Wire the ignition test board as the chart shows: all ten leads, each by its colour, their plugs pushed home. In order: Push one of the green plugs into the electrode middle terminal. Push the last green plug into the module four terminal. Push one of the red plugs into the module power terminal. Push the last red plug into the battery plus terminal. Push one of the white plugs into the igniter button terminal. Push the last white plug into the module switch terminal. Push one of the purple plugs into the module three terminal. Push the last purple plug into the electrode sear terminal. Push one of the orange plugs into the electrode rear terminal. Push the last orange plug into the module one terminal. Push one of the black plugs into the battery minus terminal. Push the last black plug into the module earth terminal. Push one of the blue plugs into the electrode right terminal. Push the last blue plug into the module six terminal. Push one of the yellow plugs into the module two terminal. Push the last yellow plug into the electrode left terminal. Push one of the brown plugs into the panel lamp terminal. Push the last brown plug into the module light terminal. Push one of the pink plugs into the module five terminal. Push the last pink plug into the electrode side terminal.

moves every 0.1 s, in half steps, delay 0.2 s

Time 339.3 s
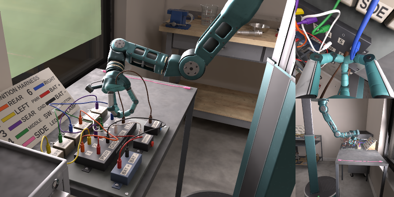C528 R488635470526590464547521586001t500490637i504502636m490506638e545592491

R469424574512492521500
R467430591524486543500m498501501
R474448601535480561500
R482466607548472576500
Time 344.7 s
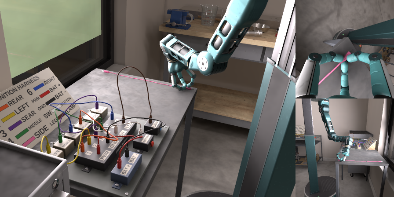C528 R556651569547586479504474404009t500487637i512507636m490506636e566595509

R500498500m503498497
R500494500t500503498m504497497
R500482500t500504498i499499501m505497496
R500468500t500505497i498498500m506496495
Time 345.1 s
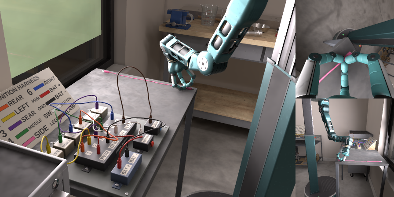C528 R557651569547586479504474404005t500488636i509505634m490506636e566595509

R500458500502502501500i495497497
R500452500t500505497i495497497m507496495
R500456500502504501500
R500466500504506502500
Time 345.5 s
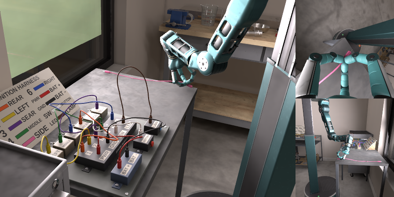C528 R556644569546586479503475403002t500490635i506504633m491505635e566595509

R501482498
hold
hold
R500500500
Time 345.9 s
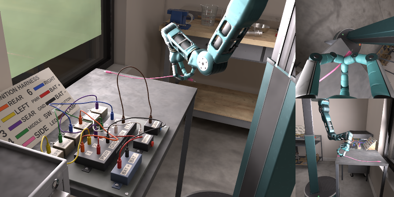C528 R557638569545587479501477403002t500490636i506503633m491505636e566595509

Rt500505497i496498500m507496495
hold
Ri496498500
Ri496498500
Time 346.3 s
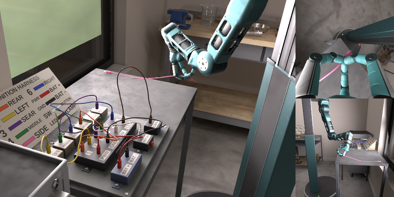C528 R557638569545587479501476403001t500490636i506503634m491505636e566595509

Ri496498500
Ri496498500
Ri496498500
hold
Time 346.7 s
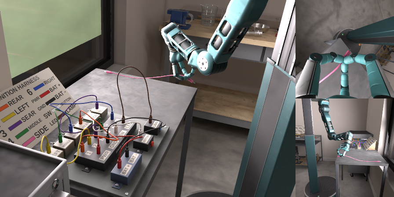C528 R557638569545587479501476403001t500490636i505503636m491505636e566595509

hold
hold
R497482496501502503500t500503498i496498497m504498497
R492464489504504506500t500506496i492496493m508496494
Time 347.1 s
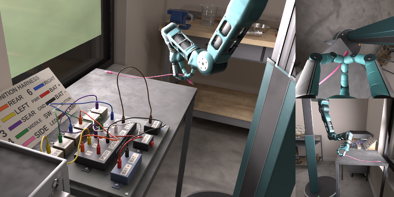C528 R557638569545587479501476403001t500490636i505503637m491505636e566595509

R471446464505500509500t500509494i489494490m511494491
R448438433505496513500i490494491
R432440412506494516500i489494492m512493491
R423448401508494520500t500510493i488493490m513492489
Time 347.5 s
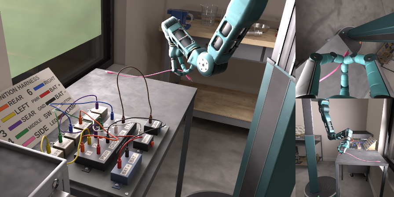C528 R551629562539590482502480402001t500490637i504502635m491505636e566596506

R420456395513492524500t500511492i486492489m515492488
R421460393517490528500t500512491i486492487m516491487
R421464393520486532500
R421466393519484534500
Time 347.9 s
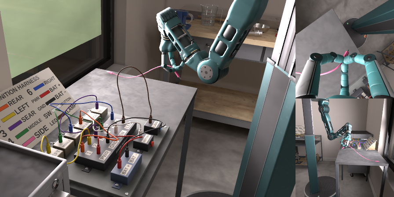C528 R534619541524597493511491401001t500490637i504502636m491505637e566599495

R417470391516486532500
R417472391512486530500
R416476393508488528500
R416478393507490528500
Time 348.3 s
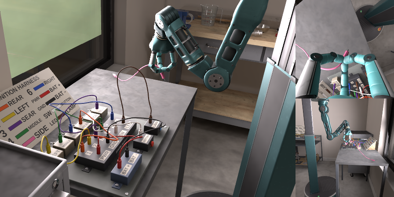C528 R515612517499600508523508403000t500490637i504502636m491505637e568600486

R414482392503494526500
R414486392501496525500
R414492392500500522500
R414498392499504520500
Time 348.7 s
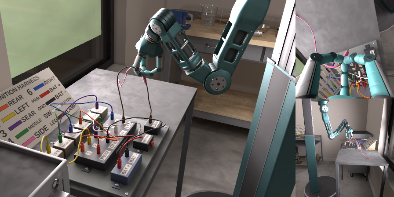C528 R500608497483598511525515404000t500490637i504502636m491505637e563599479

R416510393499508515500
R420526399498510513500
R432548416500510509500
R450566438501508507500
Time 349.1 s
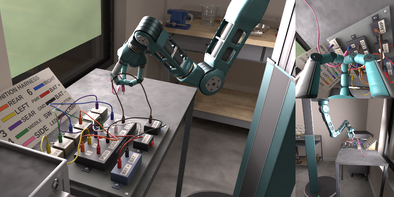C528 R483610475472595512518518403000t500490637i504502636m491505637e553595470

R471574464
R487568485
R497550496
R500530500t500511492i487493489m514492488
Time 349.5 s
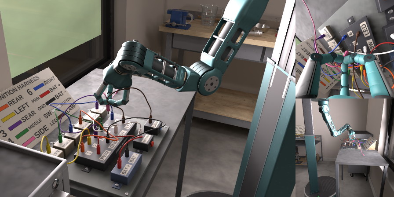C528 R475626466470594514514519403000t500490637i504502636m491505637e552594466

R502514501t500509494i489494492m512493491
R502506501
Rt500509493
Rt500510493i489494491m512493490
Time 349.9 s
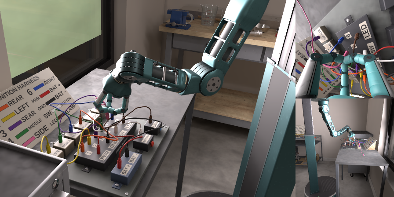C528 R475628466470594514514519403000t500490637i504502636m491505637e553595467

R499500502501500503500
R499504502501500507500
R502508501499500511500
R502510501500500509500
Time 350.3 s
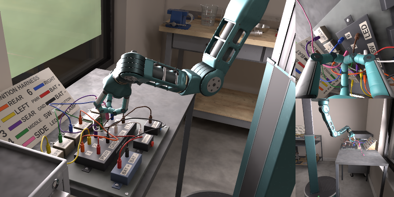C528 R475629466467593514514519403000t500490637i504502636m491505637e554595467

R500508500
R498508499
R496508498
R498510499
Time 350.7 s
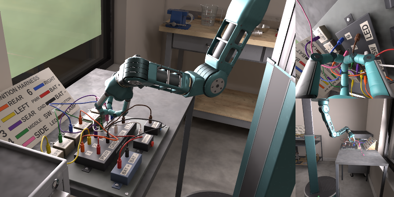C528 R475630466464592514513520403000t500490637i504502636m491505637e556596468

R500510500
R502510501
R502510501
Rt500511492i488493490m514492489
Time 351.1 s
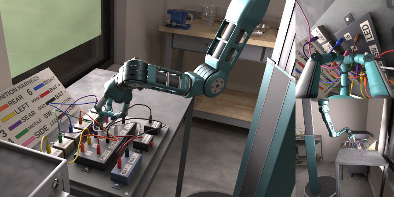C528 R475632466464592514513520403000t500490637i504502636m491505637e556596468

R500506500t500512491i486492488m515491487
Rt500513490i485491486m516491485
hold
R500504500
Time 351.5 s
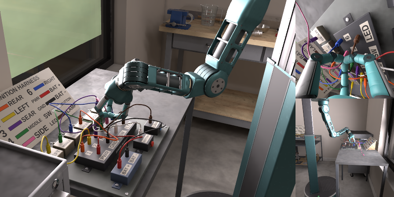C528 R475633466464592514513520403000t500490637i504502636m491505637e556596468

R500512500
R500518500
R502524501
R502530501
R500530500
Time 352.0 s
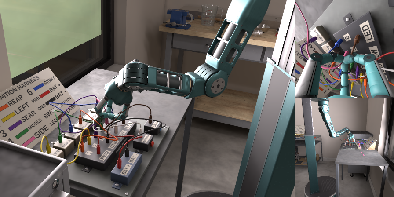C528 R475634466463592514513520403000t500490637i504502636m491505637e557596468

R500530500
hold
hold
R500514500499500497500i485492488m516491487
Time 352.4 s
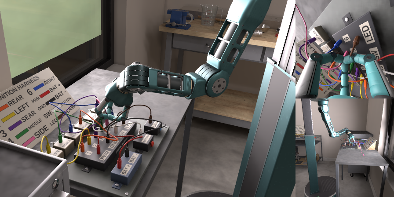C528 R475635466462591514512520403001t500490636i504502635m491505637e557596468

R502498501500500500500t500509494i490495492m512493491
R510482498t500501497i501500498m503498496
R521460493499502502500t500496499i508505500m497502499
R538428490492510512500t500494500i509505501m495503500
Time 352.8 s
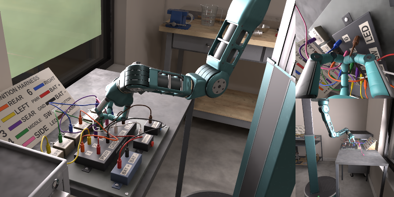C528 R475634466462591514512520403000t500490636i504502635m491505636e558597469

R546408493482520523500
R527414513466538543500t500498501
R499432535450556562500
R480454555442570570500
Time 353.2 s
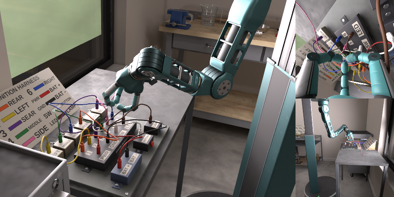C528 R482617465449585509496508400013t500484636i513507636m487508636e563599470

R472470567439576566500
R471482575440578564500
R473488580442582565500
R479494585445584564500
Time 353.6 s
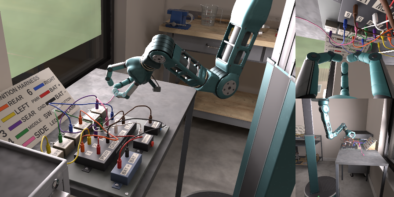C528 R475609480417553516453449428014t500485637i513507636m486508636e570601476

R483496592444584562500
R490498595445586560500
R494500595444588557500
R500504593444588555500
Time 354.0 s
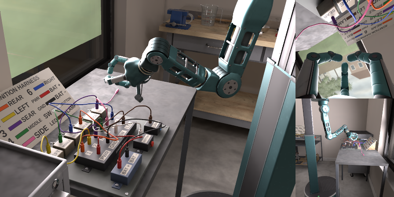C528 R472607500420530551458410487014t500485637i513507636m486508636e571601479

R503504590443588555500
R508506586442590552500
R512508581441590549500
R513512575442590547500
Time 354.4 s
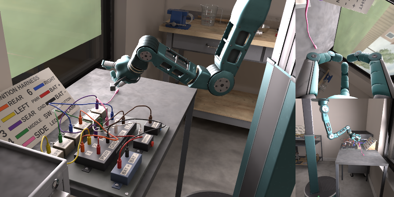C528 R473608517447531579497406535014t500485637i513507636m486508636e564600480

R513514570440590547500
R510518562439590544500
R509524555438590541500
R504536546442584538500
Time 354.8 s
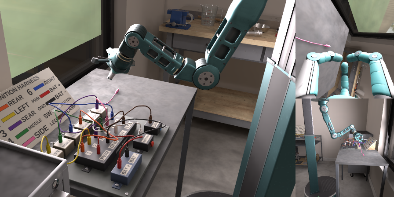C528 R476612532487556581555436554014t500485637i513507636m486508636e553596486

R502546537446576534500
R499558524459554525500
R498562513476532517500
R500550504489514508500
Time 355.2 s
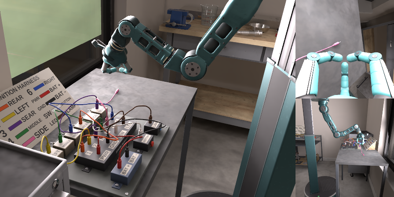C528 R477622539508583555590470533014t500485637i513507636m486508636e547592494

R501532498
R500514500
hold
hold
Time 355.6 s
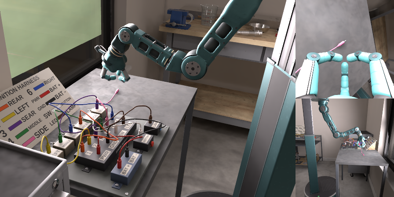C528 R477630539508586551592474528014t500485637i513507636m486508636e549593494

hold
R497510505500502500500
R494522513500506500500
R490536517500508500500
R489546519500508500500
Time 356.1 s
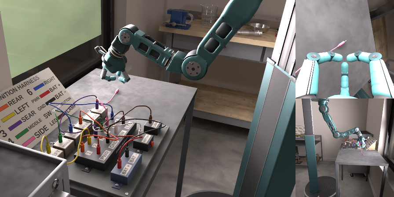C528 R477631540509586551593474527014t500485637i513507636m486508636e548593494

R488558521500510500500
R490562522500510500500
R494554522
R502542519
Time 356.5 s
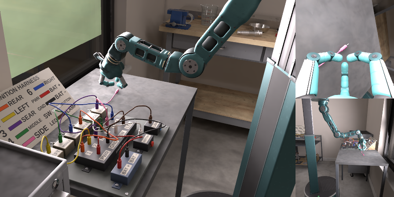C528 R474643545513586550594474520014t500485637i513507636m486508636e545591496

R504528515
R504520511
R502512510
R502508510
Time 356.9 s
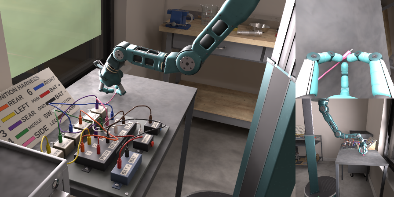C528 R475650548513586550595474519014t500485637i513507636m486508636e544590498

hold
hold
R502502501
Rm500500501
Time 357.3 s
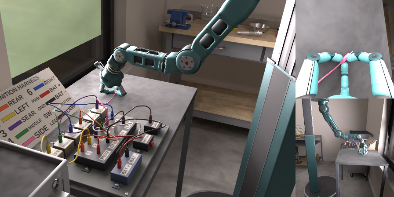C528 R475651549513586550595474520014t500485637i513508636m487508636e544590499

Rt500504500i498499500m502499501
Rt500506500i499500500m504498500
Rm504498500
Rt500501498i498499498m503498497
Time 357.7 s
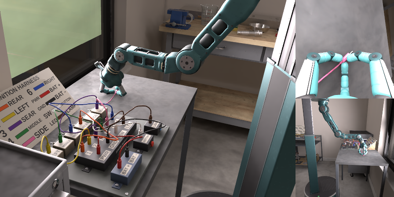C528 R475651550513586550595474520011t500487637i512507636m487507637e544590499

Rt500502497i495497497m505497496
Rt500501497
Rt500503498i496498499m504498498
R500498500m504498497
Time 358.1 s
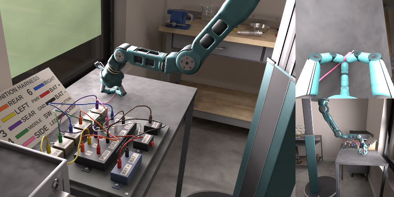C528 R475651550513586550595474520006t500489636i509505634m490506636e544590499

R500494500t500504498m505497497
R500482500t500505497m506497496
R500468500i498499500m506496495
R500456500t500505497i495497498m507496495
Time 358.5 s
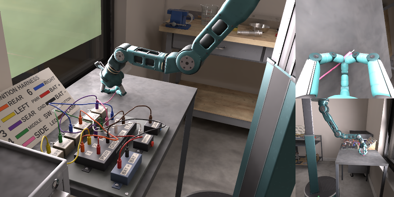C528 R475650550513586550595474520004t500489636i508505633m490506636e545590498

R500452500
R500456500
R500466500t500506497
R498482499
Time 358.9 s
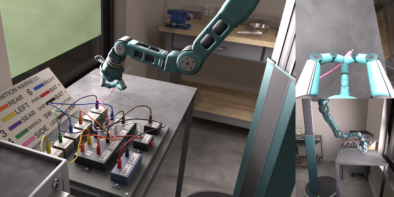C528 R475642550513586550595474520001t500490636i506503633m491505636e545590498

hold
R500500500
hold
hold
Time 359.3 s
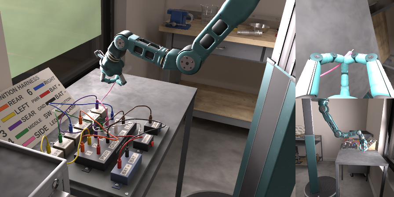C528 R475638549513586550595474520001t500490636i506503634m491505636e545590498

R500500500
hold
hold
hold
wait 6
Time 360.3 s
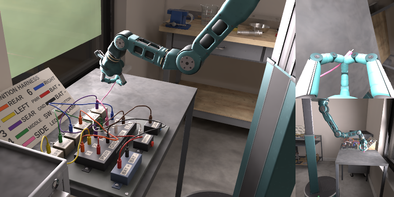C528 R475638550513586550595474520001t500490636i506503634m491505636e545590498

hold
Ri496498500m508495494
hold
Ri496498500
Ri496498500
Ri496498500
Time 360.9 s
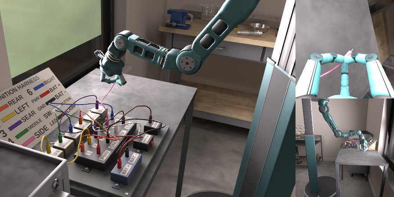C528 R475638550513586550595474520001t500490637i506503635m491505637e545590498

Ri496498500
Ri496498500
hold
hold
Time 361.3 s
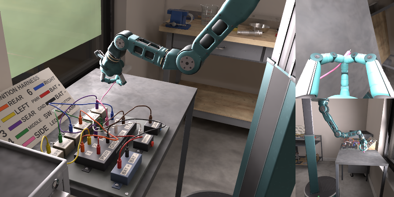C528 R475638550513586550595474520001t500490637i505503637m491505637e545590498

hold
R500480500t500503498i497498497m503499498
R498458495t500506496i493496494m507496495
R492426476491496500500t500509494i489494491m510494492
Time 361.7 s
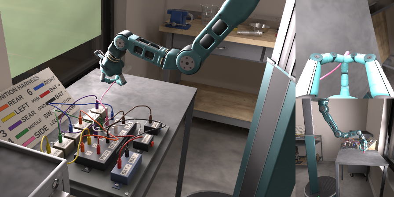C528 R475638549513586550595474520001t500490637i505503637m491505637e545590499

R487408449479492501500t500509493i489494491m511493491
R476406420468486502500t500510492i488493490m512493490
R470422397459482502500t500511492i487492489m514492489
R466438382452480503500t500512490i486492487m515491487
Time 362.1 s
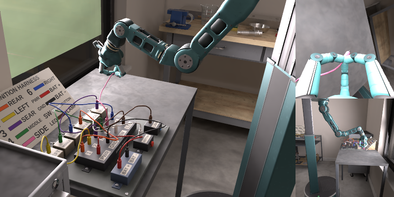C528 R473623542510590542594477526001t500490637i504503636m491505637e541588499

R465452374448478502500t500513490i485491486
R462466371445478503500m516491486
R461478368445476503500
R461496368445478503500
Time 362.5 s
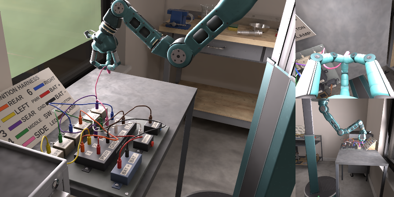C528 R466611517505599512589491545000t500490637i504503636m491505637e533583499

R462514371445478503500
R469544390453482502500
R475568415463486502500
R485580448477492502500
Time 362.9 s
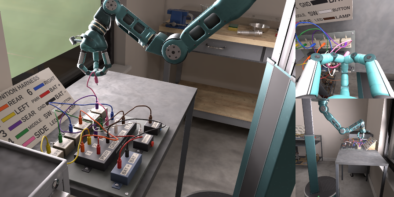C528 R459611490504597476581511558000t500490637i504503636m491505637e530580497

R493574477
R499554493
R501534498499500502500
Rt500510493i489493491m512493491
